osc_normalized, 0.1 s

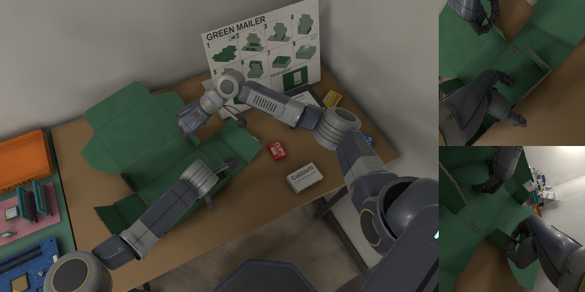R 634 -118 70, 39 5 -92, -6 100 3, 0, tips 17 38 106, 19 51 109, 7 44 66, -9 40 59, -21 39 53. L 449 -29 31, -31 5 -95, -94 16 32, 87, tips 15 10 124, 23 -91 126, 6 -93 125, -10 -40 64, -22 -39 58. Base. Camera 186 113 883, 37 -30 -88, -63 -77 -1

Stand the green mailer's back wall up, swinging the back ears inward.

[-0.064, -0.004, 0.007, 0.024, -0.101, -0.011, 0.99, 0.000, 0.000, 0.000, 0.000, 0.000, 0.000, 0.000, 0.000, 0.000, 0.000, 0.000, 0.000, 0.000, 0.000, 0.000, 0.000, 0.000, 0.000, 0.000, 0.000, 0.000, -0.90, 0.000, 0.000, 0.000, 0.000, 0.000, 0.000, 0.000, 0.000, 0.000, 0.000, 0.000, 0.000, 0.000, 0.000, 0.000, 0.000, 0.000, 0.000]
